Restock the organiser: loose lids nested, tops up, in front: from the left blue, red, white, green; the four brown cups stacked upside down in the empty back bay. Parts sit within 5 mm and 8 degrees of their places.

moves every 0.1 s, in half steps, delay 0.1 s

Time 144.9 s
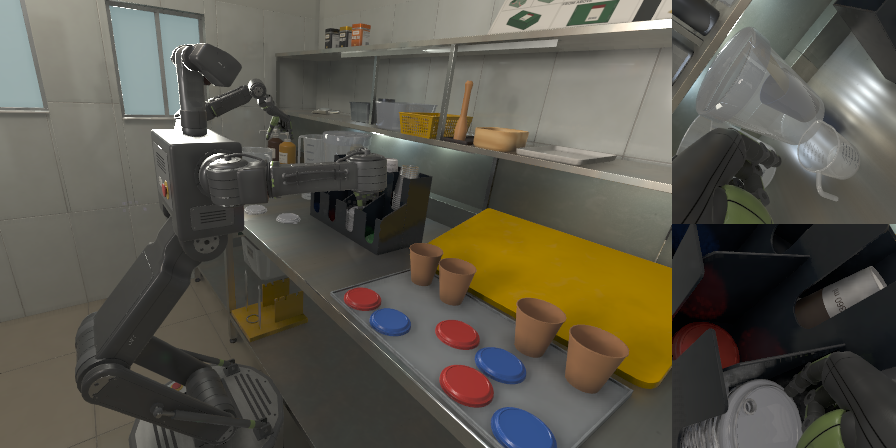C521 R528598560518598498520499598051t516502624i515592626m506544566r490542559l478541554e518544460 L440552648492599515412501452069t515512623i515399625m506457574r491459566l479461559e355536612

Rt499506500
R500496497t500502500i500498500
Rt500499500i500501500
Rt500497500i500503500
Rt500496500i500504500
Rt500493500i500506500m500500503r500500502l500500502
Rt499495500i500504500m500500505
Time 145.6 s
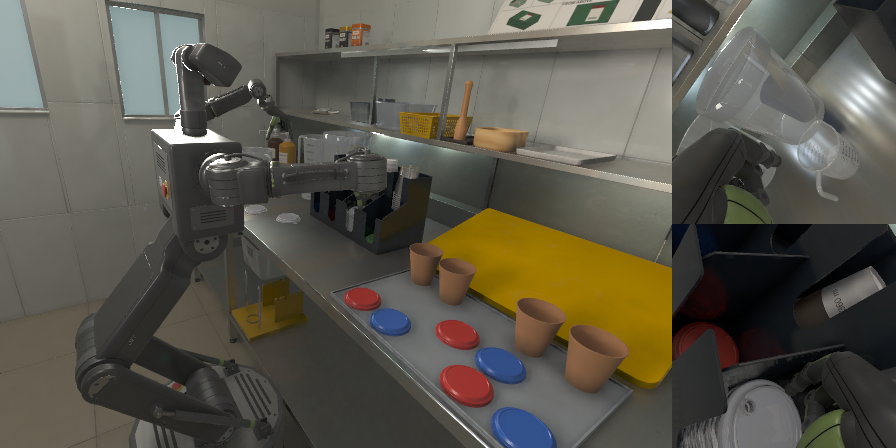C521 R528598560518598498520499598057t516498624i515597625m506544566r490542559l478541554e518544460 L440552648492599515412501452069t515512623i515399625m506457574r491459566l479461559e355536612

Rt499495500i500504500m500500506
Rr500500502l500500502
Rm500500503
Rr500500502
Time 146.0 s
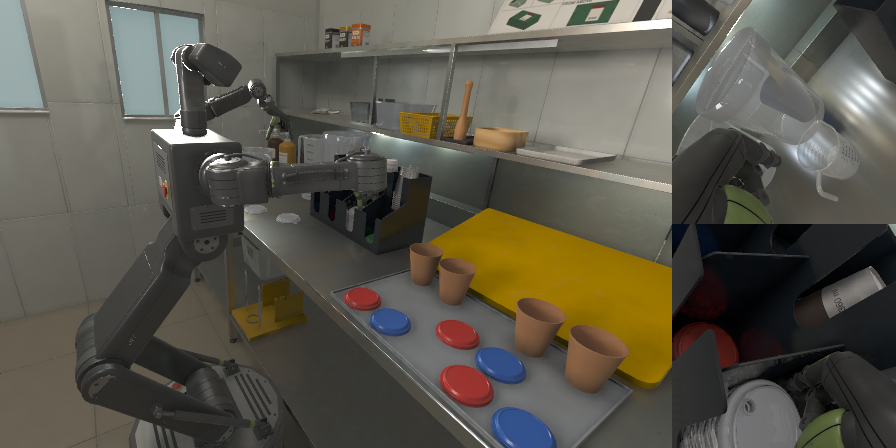C521 R528598560518598498520499598065t515491624i515600625m506543573r490542562l478541557e518544460 L440552648492599515412501452069t515512623i515399625m506457574r491459566l479461559e355536612

Rr500500502l500500501
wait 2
Rr500499501l501499501
hold
R500494497t500506500i500497500r500499502l501499502
R500486497i500497500
R500470497499500502500i500499499
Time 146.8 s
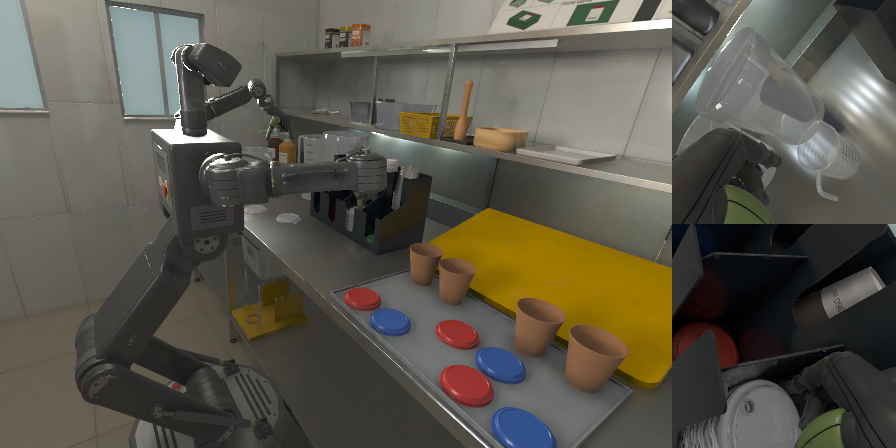C521 R528597560518598498520499598060t515495625i515596626m506543574r490541566l479539559e518544460 L440552648492599515412501452069t515512623i515399625m506457574r491459566l479461559e355536612

R500448497t500502500
R495430493i500504498
R488424483500502500500t500502500i500507498
R483434463t500506500i500503499m500500499r500500498l500500498
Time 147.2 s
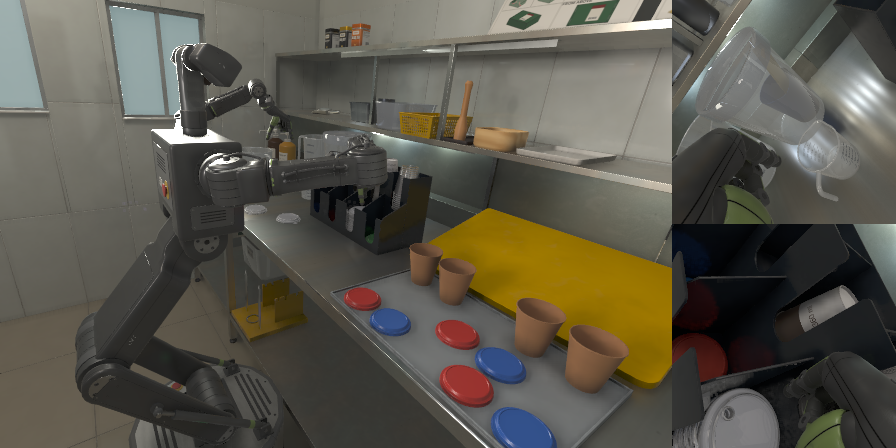C521 R527586559517599497520500598055t515498624i515593627m506543574r490540566l479539560e517540460 L440552648492599515412501452069t515512623i515399625m506457574r491459566l479461559e355536612

R480458438t499500500i500504498m500500501r500500499l500500499e502474446
R482484417e504488424
R490506400t500497500i500504498m500500501r500500501e502504407
R497518392i500504498l501500501e497514401
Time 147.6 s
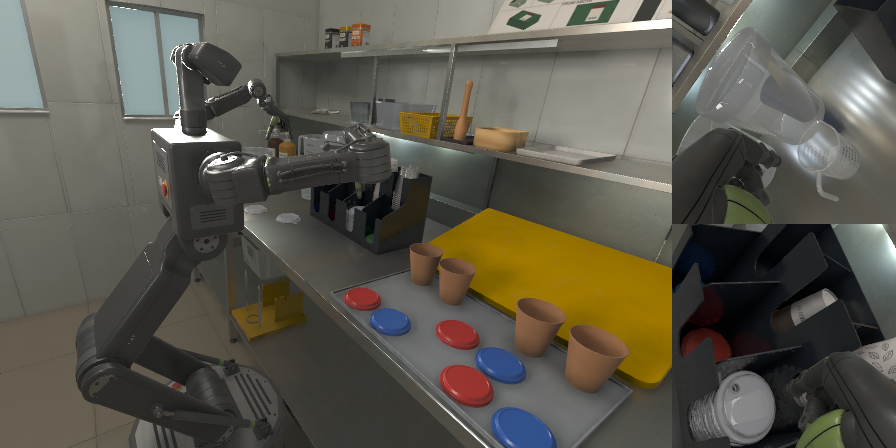C521 R524579546517598497520499598054t515499624i515593627m506543575r490540565l478539559e518535449 L440552648492599515412501452069t515512623i515399625m506457574r491459566l479461559e354535612

R498522391499502502500i500504498
R497522392i500504498
R497526392t500503500i500506498m500500499
R498524393t500507501i500503500m500500497r500500498l500500498
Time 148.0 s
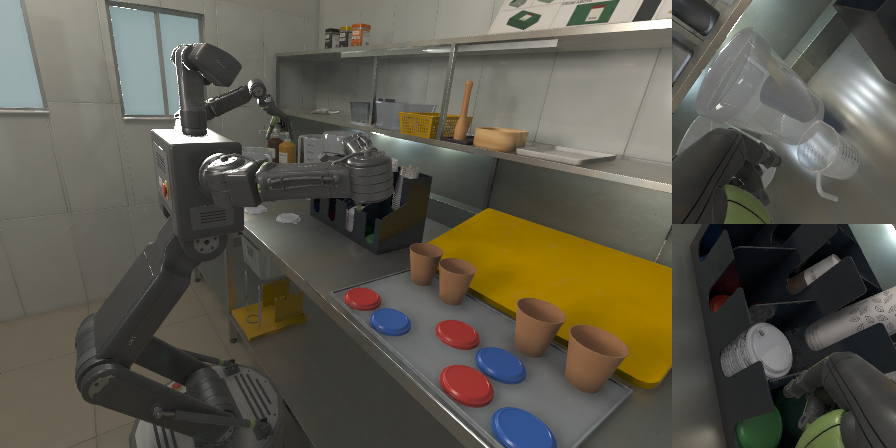C521 R523584523517599497521499598055t515499624i515593627m506543575r490540566l479539560e516539426 L440552648492599515412501452069t515512623i515399625m506457574r491459566l479461559e355536612

R499524392500502500500r500500497l500500497
R499526392t500497500i500503499m500500501r500500501l500500501
R498528393i500500498r500500502l500500502
R497528395499500502500t500496499i500500499
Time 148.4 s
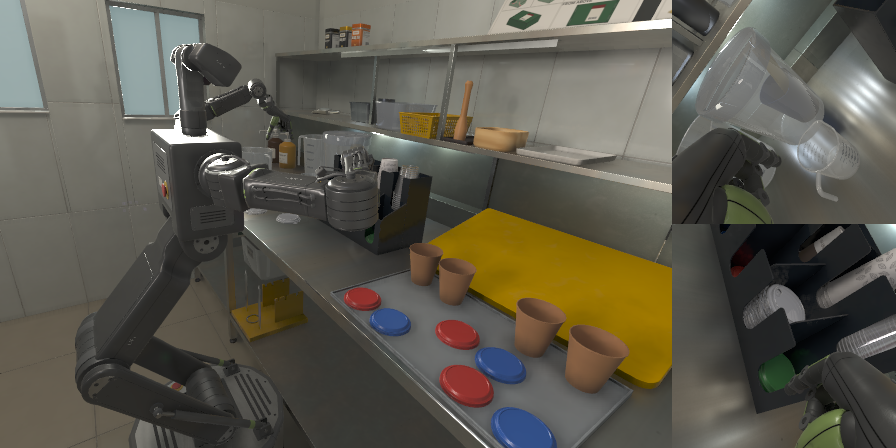C521 R523589500517598497522499597053t515502625i515596626m506543573r490540565l479539559e506545404 L440552648492599515412501452069t515512623i515399625m506457574r491459566l479461559e355536612

R497530395t500503500i500499500m500500499r500500499l500500499
R497532398499502502500t500499500m500501500r500499500l501500500
R497534398i500499500m500500501r500499500
R497536401m500500501r500500501
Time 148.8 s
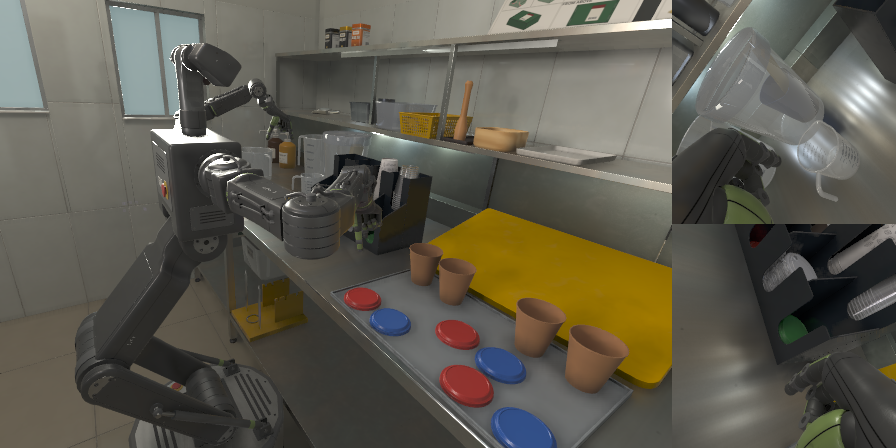C521 R522598474517599497523499597055t515499625i515595626m506544574r490540566l479539560e484552381 L440552648492599515412501452069t515512623i515399625m506457574r491459566l479461559e355536612

R499542402e406520448
R498546409
R500552420502500501500
R499550438
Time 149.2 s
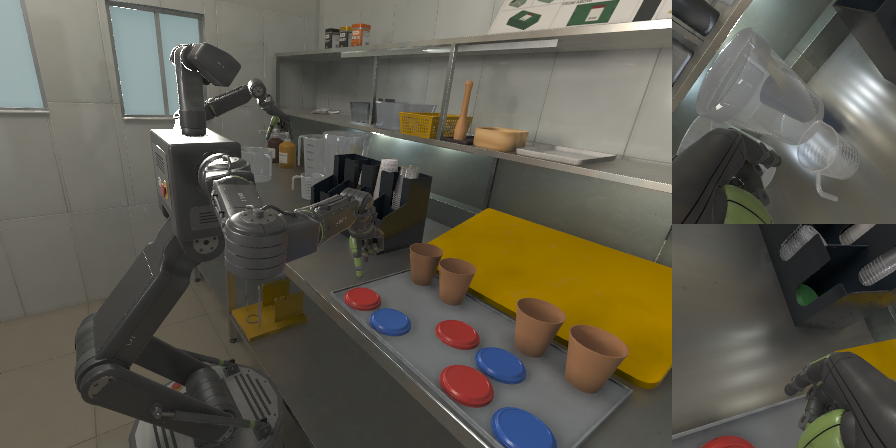C521 R522608455517599497524499597056t515499625i515595626m506544575r490540567l479539560e466555372 L440552648492599515412501452069t515512623i515399625m506457574r491459566l479461559e355536612

R501538460
R501522480
R501510493
hold
